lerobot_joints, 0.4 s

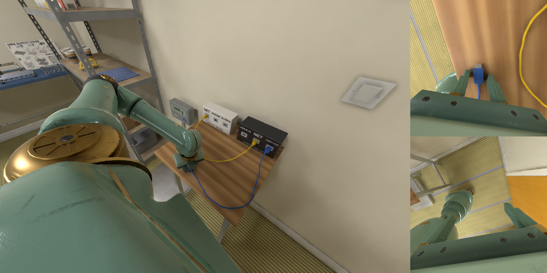R joints 26 142 -13 128 163 -87 40, 275 -387 360, 0 0 -100, 0 -100 0, 110. L joints 87 80 -121 134 75 -84 161, 282 368 18, 4 16 -99, 95 -31 -1, 39. Torso joints 364. Base. Head 49 45. Camera 110 62 554, 47 54 -70, 76 -66 0
{"right_j1.pos": 26.4, "right_j2.pos": 142.0, "right_j3.pos": -13.0, "right_j4.pos": 128.2, "right_j5.pos": 163.4, "right_j6.pos": -87.1, "right_j7.pos": 40.2, "right_grip.pos": 100, "left_j1.pos": 86.5, "left_j2.pos": 79.6, "left_j3.pos": -121.4, "left_j4.pos": 133.6, "left_j5.pos": 75.5, "left_j6.pos": -83.7, "left_j7.pos": 161.2, "left_grip.pos": 35, "t1.pos": 364.4, "forward.pos": 0.0, "left.pos": 0.0, "turn_left.pos": 0.0, "pan.pos": 49.0, "tilt.pos": 44.5}

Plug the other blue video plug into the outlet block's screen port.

{"right_j1.pos": 26.5, "right_j2.pos": 142.1, "right_j3.pos": -13.0, "right_j4.pos": 128.2, "right_j5.pos": 163.5, "right_j6.pos": -87.2, "right_j7.pos": 40.2, "right_grip.pos": 100, "left_j1.pos": 87.8, "left_j2.pos": 79.3, "left_j3.pos": -123.0, "left_j4.pos": 133.5, "left_j5.pos": 75.0, "left_j6.pos": -83.1, "left_j7.pos": 161.3, "left_grip.pos": 0, "t1.pos": 363.8, "forward.pos": 0.1, "left.pos": 0.0, "turn_left.pos": 0.0, "pan.pos": 49.0, "tilt.pos": 44.5}
